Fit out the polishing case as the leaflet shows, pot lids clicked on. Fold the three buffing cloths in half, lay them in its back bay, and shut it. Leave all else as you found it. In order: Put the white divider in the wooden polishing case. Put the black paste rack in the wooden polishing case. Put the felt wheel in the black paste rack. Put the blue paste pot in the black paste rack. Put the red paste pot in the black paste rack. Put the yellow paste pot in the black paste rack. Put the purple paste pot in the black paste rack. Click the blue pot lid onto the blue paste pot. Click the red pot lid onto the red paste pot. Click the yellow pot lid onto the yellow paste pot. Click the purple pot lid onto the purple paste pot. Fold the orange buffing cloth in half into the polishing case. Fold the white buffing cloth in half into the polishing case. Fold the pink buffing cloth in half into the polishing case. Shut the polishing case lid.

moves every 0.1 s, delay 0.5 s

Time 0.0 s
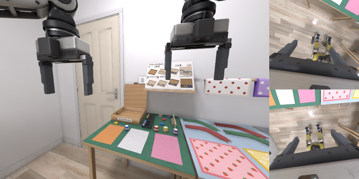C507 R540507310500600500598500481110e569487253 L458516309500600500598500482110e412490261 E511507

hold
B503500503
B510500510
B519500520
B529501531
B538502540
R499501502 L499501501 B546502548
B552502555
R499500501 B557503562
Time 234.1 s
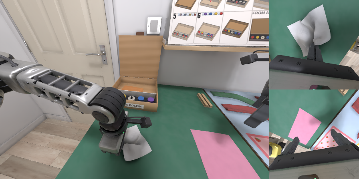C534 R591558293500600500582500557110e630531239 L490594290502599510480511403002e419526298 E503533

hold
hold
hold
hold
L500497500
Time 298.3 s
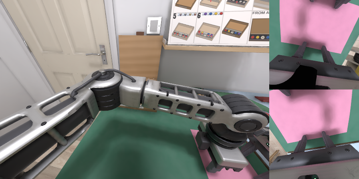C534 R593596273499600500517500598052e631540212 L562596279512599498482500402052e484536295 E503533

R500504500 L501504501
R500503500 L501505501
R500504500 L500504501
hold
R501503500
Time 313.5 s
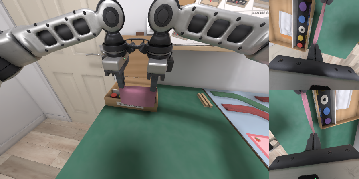C534 R520553319503599515520485597002e585515289 L489553325503599515481515403002e421519297 E503533

R495500541509500498500 L496499542509500498500
R497499541509500498500e484498504 L497499542510500498500e504501502
R497499541509500498500e484498503 L498500541510500499500e506500502
R499500542510500498500e485502504 L499500541510500498500
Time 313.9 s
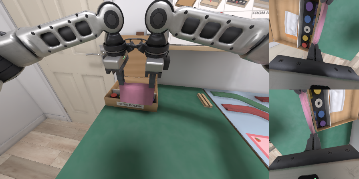C534 R519553327504598521519479596002e583516290 L489553333504598521481522404002e422520298 E503533

R501503542510500499500e487505504 L501502541510500498500
R503504541510500499500 L504504541510500498500
R505504541511500498500 L506504541510500498500
R506505541511500498500 L507504541510500498500
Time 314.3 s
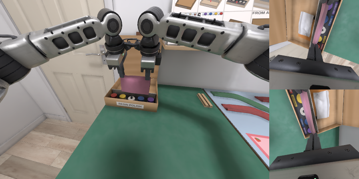C534 R518553345507594533518466592002e575516293 L487553352507594533482534408002e423522299 E503533

R506506540510499498500 L507506539511500498500
R506508536509499498500 L507508535510500498500
R505510530508500499500 L506510530507500498500
R504512524505500499500 L505512524505500499500
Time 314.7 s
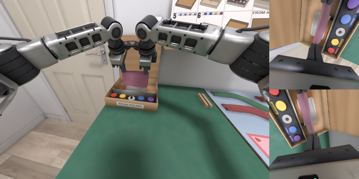C534 R518553364509588546517453587002e569517295 L487554370509588546483547414002e428523301 E503533

R504515520503500500500 L505514520504500499500
R503516518503500500500 L504515518
R503516516503500499500 L503516516502500500500
R501516511 L503516511502500500500
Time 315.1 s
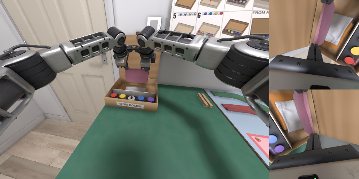C534 R521556381512580558515441579002e563522297 L490556387512580559484560421002e436528303 E503533

R501515506 L502516505
R500514498e504503501 L500514498e494503501
R499512492499500501500e511500500 L498512493499500500500
R498511489497500501500e509501500 L497511489497500500500
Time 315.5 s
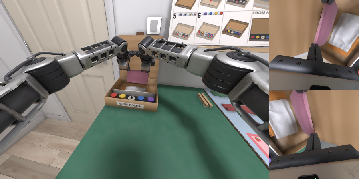C534 R523562391513577563515436575002e558527298 L492563397513577563485564425002e443532305 E503533

R498512489495500501500 L498512488495500501500
R497512489495500501500 L497512488494500501500
R497512488495500501500 L498511488494500501500
R497511487495500501500 L498511488495500501500
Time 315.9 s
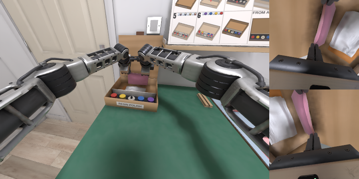C534 R523570393513576564514435575002e557531298 L493570399513576564485565426002e445535305 E503533

R498511488495500501500 L498511488496500501500
R498511488495500501500 L497511488495500501500
R498511488495500501500 L498512488494500501500
R498511487493500501500 L498512487493500501500
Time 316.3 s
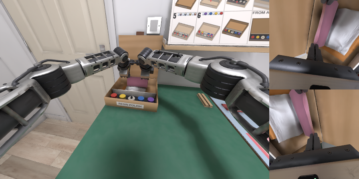C534 R522575388512580559515440578002e560532299 L492575394512580559484560422002e441536305 E503533

R497511487491500502500 L497511487492500502500
R497511486490500502500 L497510487491500502500
R497511486490500502500 L497510486490500502500
R497510486490500502500 L497511486490500502500
